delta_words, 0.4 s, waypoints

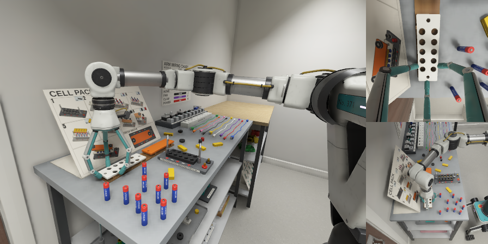R -224 302 467, 0 100 0, 49 0 -87, 55, tips 0 -32 199, 31 21 199, -28 16 199. Base. Camera 325, 1 27 96, 100 -5 0

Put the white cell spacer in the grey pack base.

R right 3 up 13 tipaway 0 close 15t500514497i484484496m514491496 B500501500
